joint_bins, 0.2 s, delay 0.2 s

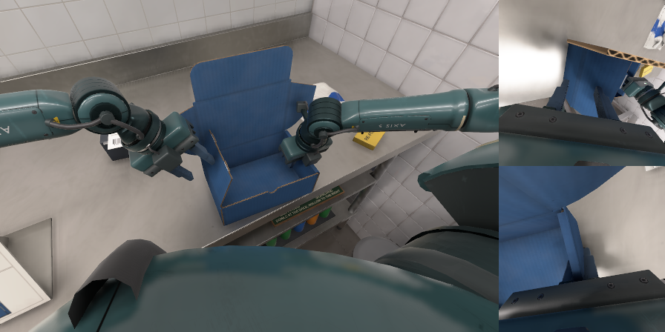R joints 66 70 -91 118 -124 64 -122, 419 -306 19, 29 -2 -96, -3 -100 1, 9. L joints 94 23 -102 103 -82 50 -105, 414 -57 131, -1 -49 -87, -2 -87 49, 48. Torso joints 483. Base. Head -24 51. Camera 98 -30 505, 57 -26 -78, -41 -91 0

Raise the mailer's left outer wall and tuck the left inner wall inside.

128 127 128 128 128 129 128 0 128 111 122 114 127 140 132 142 128 128 128 128 128 128
